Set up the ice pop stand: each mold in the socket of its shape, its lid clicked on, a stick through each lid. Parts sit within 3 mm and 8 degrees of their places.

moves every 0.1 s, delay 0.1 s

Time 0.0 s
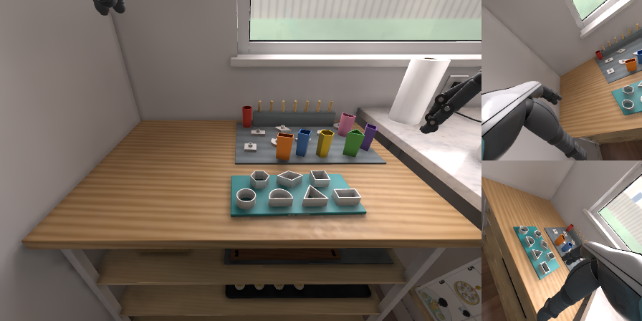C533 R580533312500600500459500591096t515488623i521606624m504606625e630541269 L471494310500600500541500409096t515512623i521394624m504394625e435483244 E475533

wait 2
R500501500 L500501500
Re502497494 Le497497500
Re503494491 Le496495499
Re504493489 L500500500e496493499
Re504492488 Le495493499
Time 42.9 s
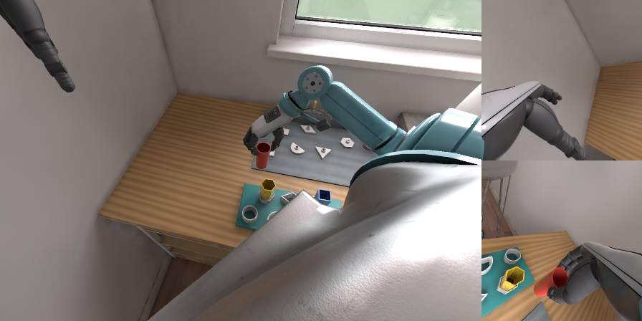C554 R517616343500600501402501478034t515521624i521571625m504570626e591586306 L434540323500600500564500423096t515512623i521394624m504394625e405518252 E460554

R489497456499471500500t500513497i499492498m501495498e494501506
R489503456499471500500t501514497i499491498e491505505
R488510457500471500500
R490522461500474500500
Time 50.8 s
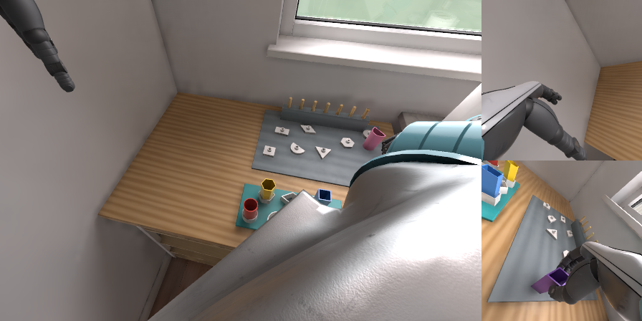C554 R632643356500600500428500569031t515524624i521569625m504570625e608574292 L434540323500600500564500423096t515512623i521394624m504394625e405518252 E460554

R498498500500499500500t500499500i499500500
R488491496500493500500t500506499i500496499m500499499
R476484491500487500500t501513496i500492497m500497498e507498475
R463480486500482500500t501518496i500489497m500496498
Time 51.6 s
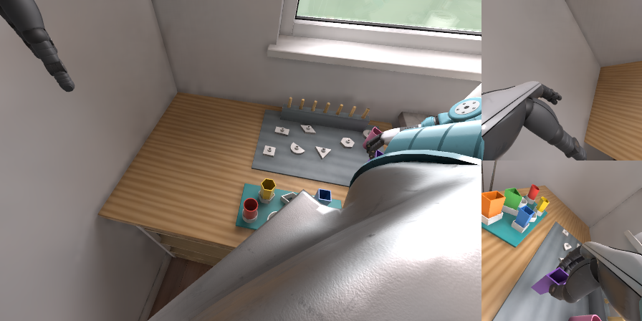C554 R609632349501600501407501537026t515526624i521568625m504568625e611574278 L434539323500600500564500423096t515512623i521394624m504394625e406518252 E460554

R450482482499475501500
R450482482499475501500
R451482483499475501500e503494503
R450483482499475501500e503493507
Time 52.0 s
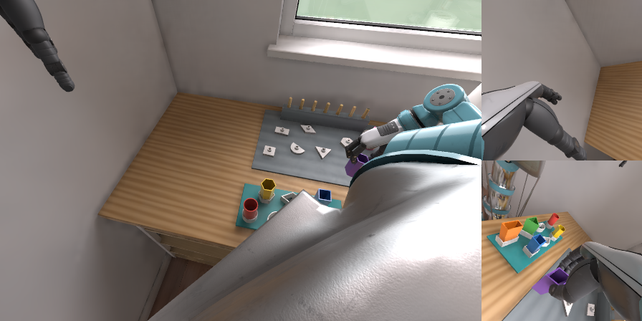C554 R588624341501600501400501501026t515526624i521567625m504568625e611573274 L434539323500600500564500423096t515512623i521394624m504394625e406518252 E460554

R450484482500476501500e502495511
R450486482500475500500
R449489482499475500500
R448495483499475501500
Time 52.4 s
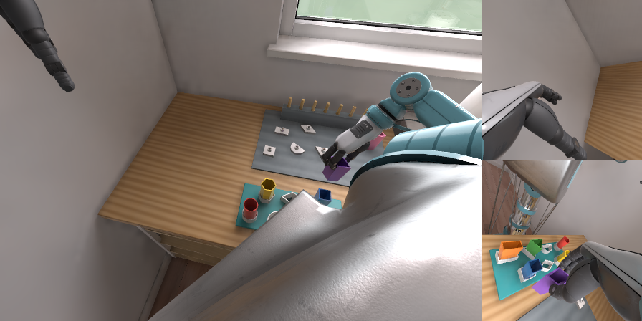C554 R567618334501600501406502465026t515526624i521567625m504568625e612571278 L434539323500600500564500423096t515512623i521394624m504394625e406518252 E460554

R449503483500475501500
R456518485500478501500
R465531488500481501500
R478536493500487501500
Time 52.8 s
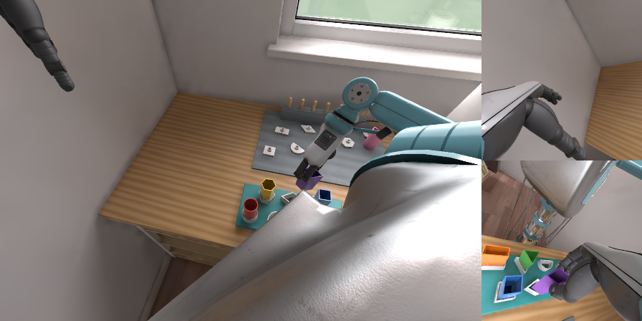C554 R547622327501600501423501436026t515526624i521567625m504568625e610570291 L434539323500600500564500423096t515512623i521394624m504394625e406518252 E460554

R490533497500493500500
R498521500500497500500
hold
hold
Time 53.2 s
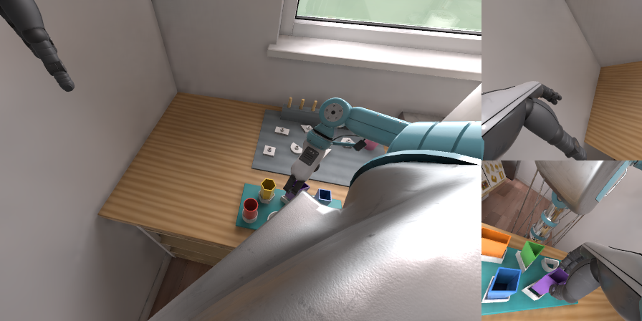C554 R543633325501600501430501429026t515526624i521567625m504568625e607572298 L434539323500600500564500423096t515512623i521394624m504394625e406518252 E460554

hold
R499509501498500500500
R499519502496499500500
R500522503
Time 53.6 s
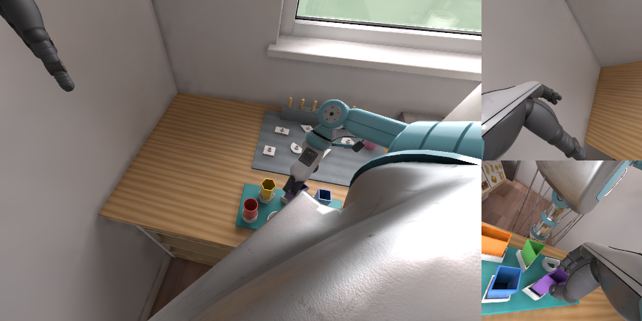C554 R543636326501600499430500429026t515526624i521567625m504568625e606573298 L434539323500600500564500423096t515512623i521394624m504394625e406518252 E460554

R500519501
R500511500
hold
Rt502516495m500495499
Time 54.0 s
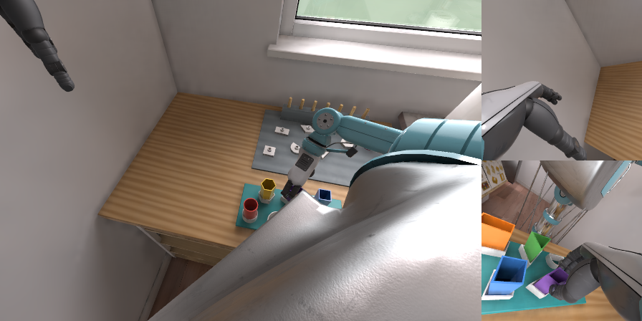C554 R542642326501600497431498428026t515526624i521567625m504568624e604576299 L434539323500600500564500423096t515512623i521394624m504394625e406518252 E460554

hold
R500500500
R500500500
hold
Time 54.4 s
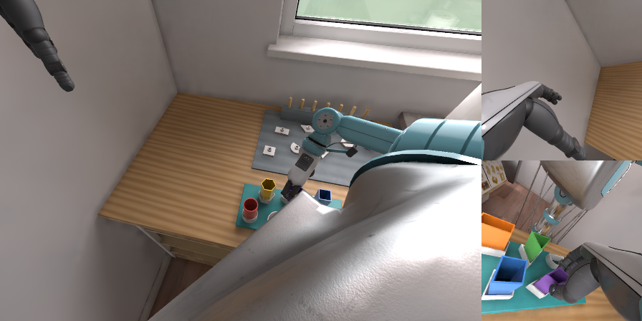C554 R542642326501600497431498428026t516526624i520567625m504568625e604576299 L434539323500600500564500423096t515512623i521394624m504394625e406518252 E460554

hold
R500500500
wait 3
Rt501516496i500490498
Rt500508498i500495499m500498499
Rt500499500i500500499m500501500
Ri500501500
Rt500498500i500502500m500502500
Rt500498500i500502500m500502500
Rt500497500i500503500m500503500
Ri500502500
Rt500499500
R500491500500503500500t500497500i500503500m500503500
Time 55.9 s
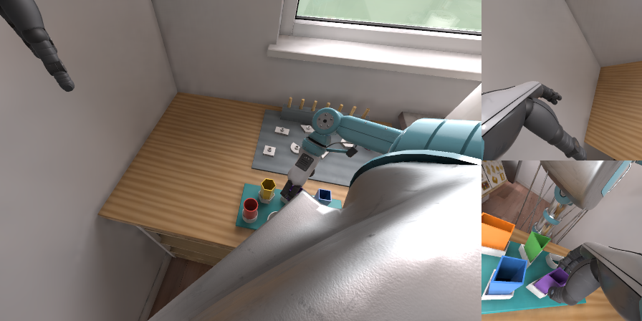C554 R542642326501600497431499428035t515522624i521571625m504572625e604576299 L434539323500600500564500423096t515512623i521394624m504394625e406518252 E460554

R501476500500508500500
R502462500500512500500
R503453501499515500500i500502500
R505449503499517500500
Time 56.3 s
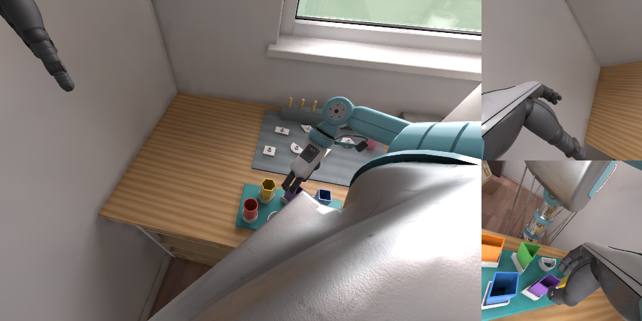C554 R543630326500600497422499438040t515519624i521574625m504575625e607572297 L434539323500600500564500423096t515512623i521394624m504394625e406518252 E460554

R507449505499519500500
R513462509499522500500
R521481514499526500500
R526496518499529499500
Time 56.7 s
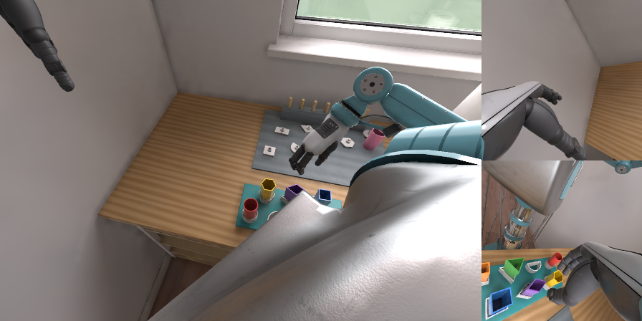C554 R546612328499600497409498460041t515519624i521575625m504575625e611570289 L434539323500600500564500423096t515512623i521394624m504394625e406518252 E460554

R527503519500529499500
R527506519500529500500
R527507518500529500500
R526507518500529499500
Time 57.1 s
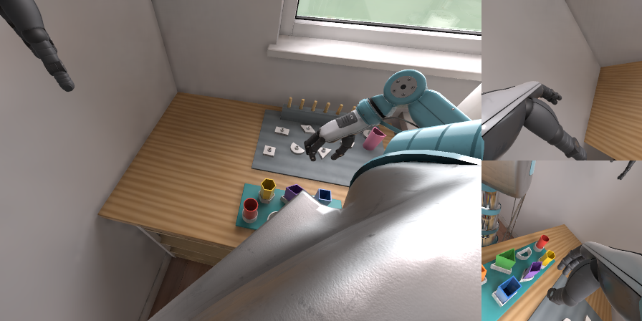C554 R559613337498600496400498507041t515519624i521575625m504575625e611573277 L434539323500600500564500423096t515512623i521394624m504394625e406518252 E460554

R526507519500528499500
R526508519500528499500
R527508518500529499500
R527507518500529499500
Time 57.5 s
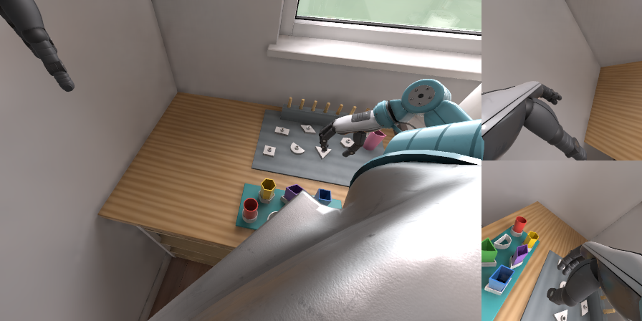C554 R569616344497600496410499543041t515519624i521575625m504575625e610576270 L434539323500600500564500423096t515512623i521394624m504394625e406518252 E460554

R526506518500529500500
R526507519501529499500
R526507518500529499500
R526507518500528499500
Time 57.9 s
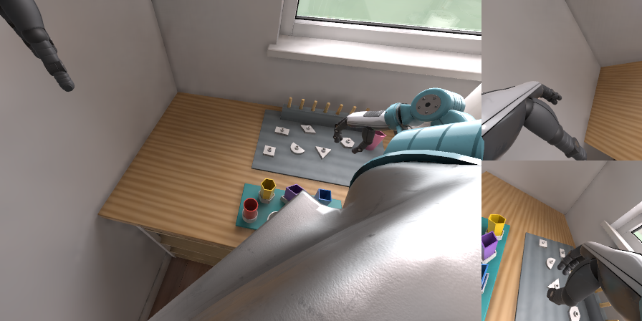C554 R582619353497600498440500580041t515519624i521575625m504575625e608579266 L434539323500600500564500423096t515512623i521394624m504394625e406518252 E460554

R526507518500528499500
R526507518500529499500
R526507518500529499500
R526507519500529499500
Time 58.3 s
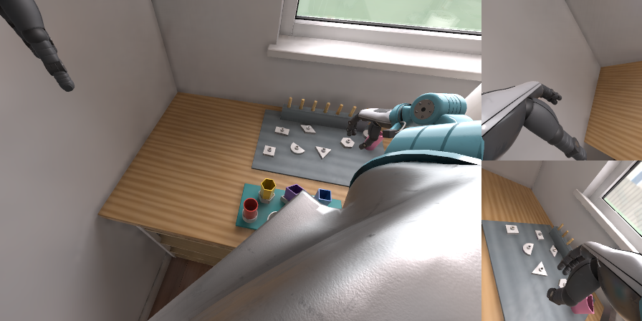C554 R593622360496600498479501598041t515519624i521575625m504575625e605582267 L434539323500600500564500423096t515512623i521394624m504394625e406518252 E460554

R526507519500528498500
R526507519500528498500
R525507518500529499500
R525507518500529499500
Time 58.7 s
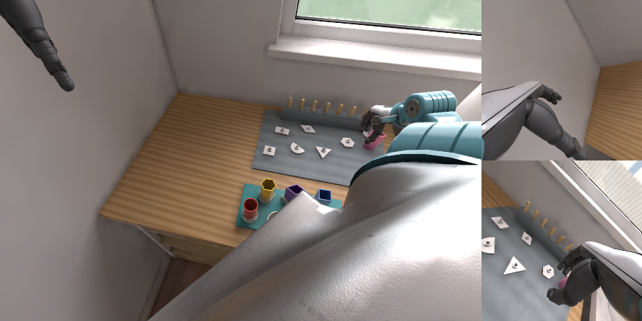C554 R605625368497600499521501598041t515519624i521575625m504575625e602587272 L434539323500600500564500423096t515512623i521394624m504394625e406518252 E460554

R526507519500529498500
R526507519500529498500
R526507519500529498500
R526506519499528498500
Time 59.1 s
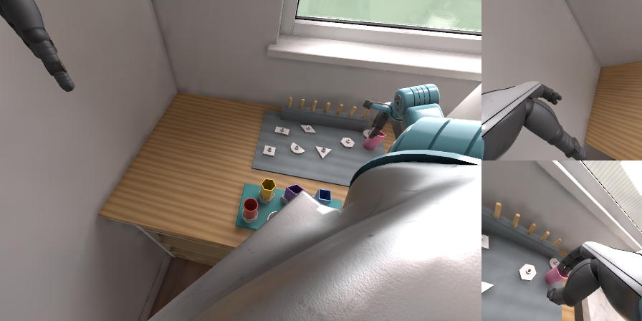C554 R616628376498600500561501580041t515519624i521575625m504575625e597591283 L434539323500600500564500423096t515512623i521394624m504394625e406518252 E460554

R525507518499528499500
R521510516500525499500
R516514512500519498500
R510512507499511498500
